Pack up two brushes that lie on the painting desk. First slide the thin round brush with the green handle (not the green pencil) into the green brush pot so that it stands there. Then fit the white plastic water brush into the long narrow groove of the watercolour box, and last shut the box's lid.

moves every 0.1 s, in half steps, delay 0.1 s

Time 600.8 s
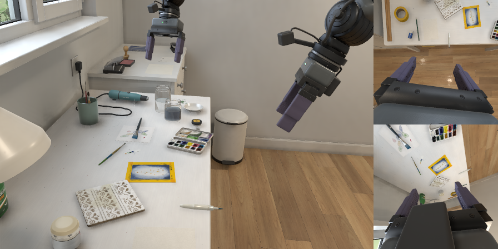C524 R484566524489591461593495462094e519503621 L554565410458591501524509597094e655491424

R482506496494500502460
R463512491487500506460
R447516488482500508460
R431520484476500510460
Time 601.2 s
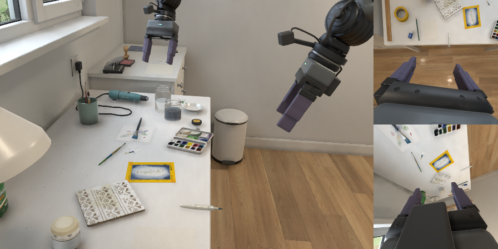C524 R478568523487588455593495463070e520503622 L554565410458591501524509597094e655491424

R419524479473500514463
R414526479472500516500
R413524479472500516500
R423522484475502515500
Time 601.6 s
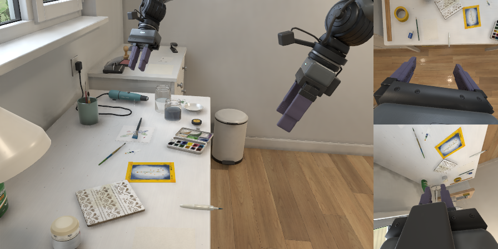C524 R461573519479576438593497464026e521505621 L554565410458591501524509597094e655491424

R439516487479502513500
R459512491487502511500
R475506494492502507500
R488502496
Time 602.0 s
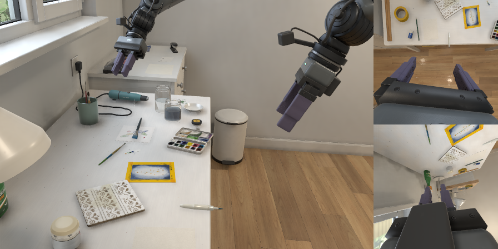C524 R449576516472565430593500463026e520506615 L554565410458591501524509597094e655491424

R496500499498500501500
hold
hold
hold
R500506500e503510497 L500506500
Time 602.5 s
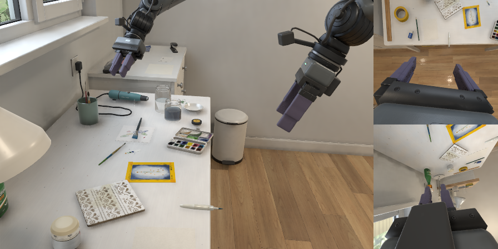C524 R448576516472564429593500463026e520506614 L554565410458591501524509597094e655491424

R500516500e503520497 L500514500e500514500
R502526499e502528499 L500526500e500526500
R500534500e501534502 L500534500e500534500
R500542500e500540500 L500542500e500540500
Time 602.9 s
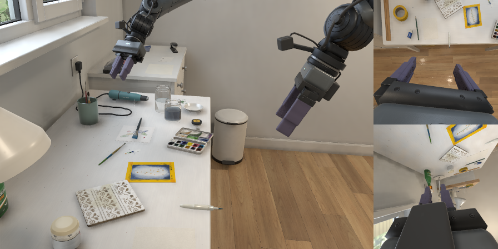C524 R448580516472564429593500463026e520510613 L554569410458591501524509597094e655494424

R500550500e501542496 L500550500e501544502
R500548500e501542496 L500548500e499544503
R500542500e499540498 L500542500e500542500
R500540500e500540500 L500540500e502540499
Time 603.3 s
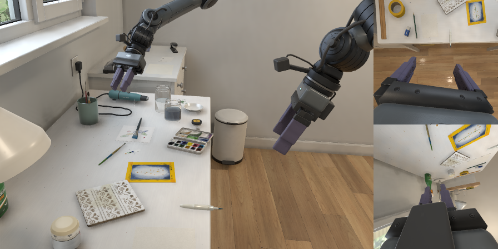C524 R448590516472564429593500463026e520519613 L554579411458591502524509597094e655504425

R500540500e500540500 L500540500e500540500
R500540500e500540500 L502542499e500540500
R500540500e500540500 L500540500e500540500
R500540500e500540500 L500540500e500540500
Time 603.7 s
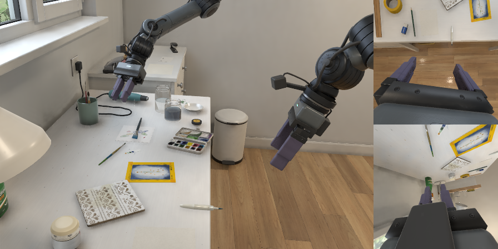C524 R448599516472564429593500463026e520528613 L554588411458591502524509597094e655513425

R500538500e500540500 L500538500e500540500
R500540500e500540500 L500540500e500540500
R500538500e500540500 L500538500e500538500
R500540500e500540500 L500538500e500538500
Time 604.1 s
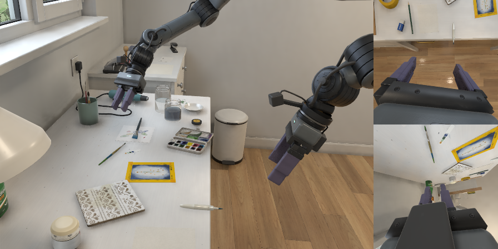C524 R448608516472564429593500463026e520537612 L554597411458591502524509597094e655522425

R500540500e500540500 L500540500e500540500
R500540500e500540500 L500540500e500540500
R500538500e500540500 L500538500e500540500
R500538500e500540500 L500538500e500538500
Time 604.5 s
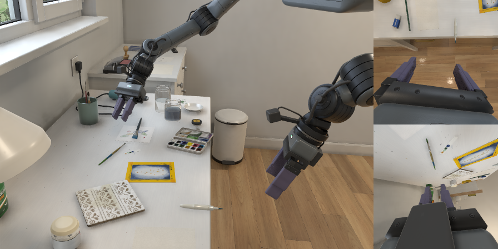C524 R448617516472564429593500463026e520546612 L554606411458591502524509597094e655530425

R500538500e498538501 L500538500e500538500
R500538500e499538503 L500536500e500538500
R500538500e501540502 L500538500e500540500
R500534500e501540502 L500534500e502538499
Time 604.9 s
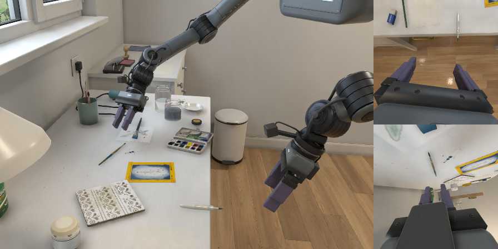C524 R448625516472564429593500463026e520554613 L554614411458591502524509597094e655539425

R500524500e500536506 L500526500e501534497
R498514501e499522504 L499514498e501520497
hold
hold
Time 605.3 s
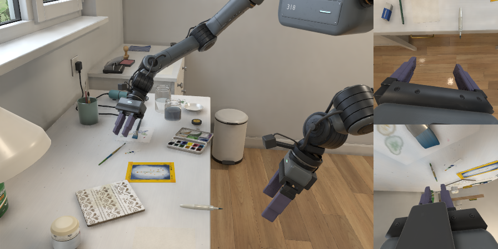C524 R448631516472564429593500463026e520561613 L554620411458591501524509597094e655546424

hold
L501504502
hold
R499504498
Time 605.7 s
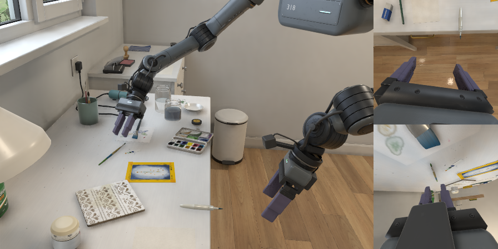C524 R448631516472564429593500463026e520561613 L554620410458591501524509597094e655546424

R499514492
R497526486
R495538479
R495544479
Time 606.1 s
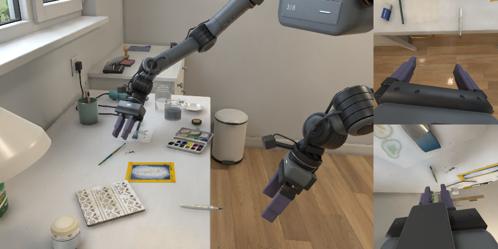C524 R448634514472564429593500463026e520562610 L554620411458591501524509597094e655546424

R497536486
R498524494
hold
hold
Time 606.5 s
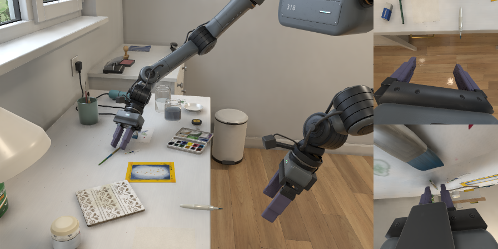C524 R447641511472564429593500463026e519562602 L554620410458591501524509597094e655546424

hold
R503502501502500499474
hold
R500500500500500500500
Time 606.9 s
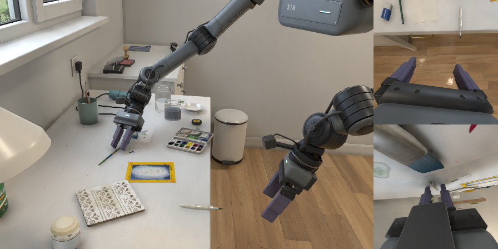C524 R447642511472565429593500463026e519562602 L554620411458591501524509597094e655546424

hold
hold
hold
hold
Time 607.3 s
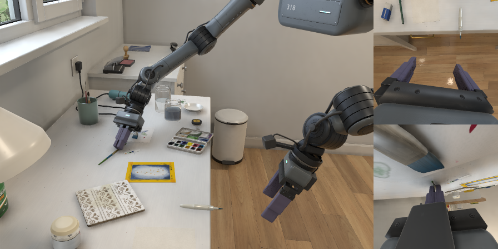C524 R447642511472564429593500463004e519562602 L554620411458591501524509597094e655546424

hold
R500490500499502498500
R498476501499508496500
R496452506497516492500
R493430511495524487500
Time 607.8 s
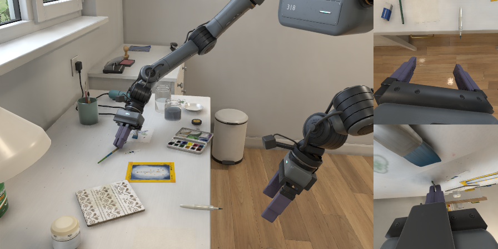C524 R447639511471565429592499461004e520563604 L554620410458591502524509597094e655546424

R490416520494530483500
R484408529492532484500e512500547
R478410541493534486500e511498545
R472418554493534486500e506492542
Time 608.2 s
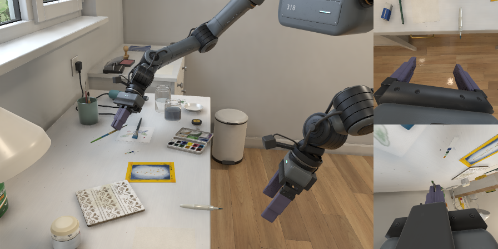C524 R444621516463565434581487442004e522563615 L554620411458591502524509597094e655546424

R467428564493534486500
R464436574493536486500
R461444579494536487500
R461450583492534488500
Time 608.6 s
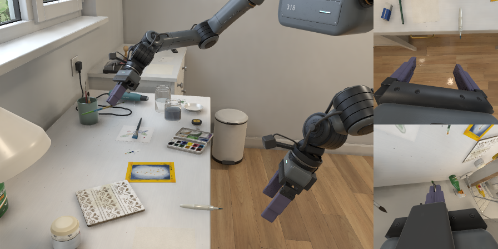C524 R438605530454566441560475424004e523560624 L554620410458591502524509597094e655546424

R460454586491534486500e504486530
R460454586491536486500e503488527
R461454583492536488500e500486525
R462452585490534489500e498484524
